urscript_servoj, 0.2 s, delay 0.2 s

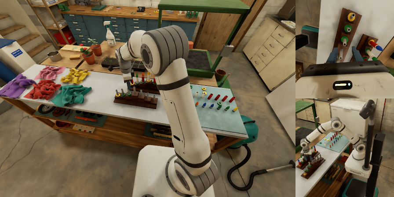R joints -37 33 90 0 56 -72, 522 352 171, 0 1 -100, 95 33 0, 46. Torso joints 562. Base. Camera -2 160 707, 62 7 -78, 11 -99 0
servoj([-0.6474, 0.5789, 1.5764, 0.0077, 0.9845, -1.2587])
rq_move(149)
set_torso([0.562])
set_base([0.000, 0.000, 0.0000])

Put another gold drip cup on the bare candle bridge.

servoj([-0.4959, 0.4729, 1.6678, -0.0002, 1.0012, -1.4550])
set_base([0.000, 0.000, -0.0001])
